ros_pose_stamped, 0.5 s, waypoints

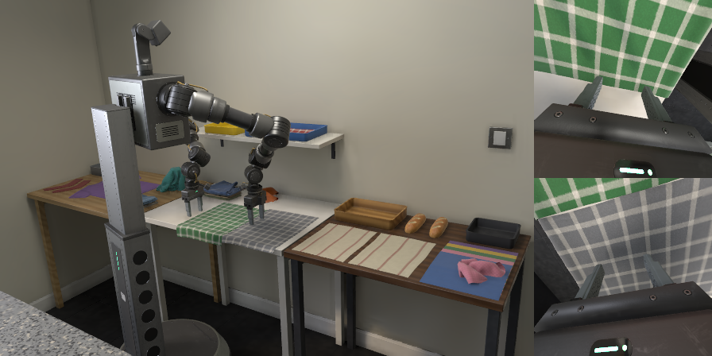R 395 -220 854, 1 0 -100, 95 32 1, 70. L 263 112 838, 0 0 -100, -95 -32 0, 70. Base. Camera -759 -1875 1645, 57 77 -29, 79 -61 -6
right_pose: {position: {x: 0.3952, y: -0.2200, z: 0.8544}, orientation: {x: 0.584, y: 0.812, z: 0.003, w: 0.002}}
right_gripper: {position: 0.0698}
left_pose: {position: {x: 0.2634, y: 0.1116, z: 0.8380}, orientation: {x: -0.812, y: 0.583, z: 0.001, w: 0.000}}
left_gripper: {position: 0.0695}
base: {forward: 0.0000, left: 0.0000, turn_left: 0.000}

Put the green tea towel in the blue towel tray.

right_pose: {position: {x: 0.3285, y: -0.1359, z: 0.8435}, orientation: {x: 0.583, y: 0.812, z: -0.002, w: 0.002}}
right_gripper: {position: 0.0518}
left_pose: {position: {x: 0.2465, y: 0.0996, z: 0.8353}, orientation: {x: -0.812, y: 0.583, z: 0.001, w: 0.001}}
left_gripper: {position: 0.0516}
base: {forward: 0.0001, left: 0.0000, turn_left: 0.000}
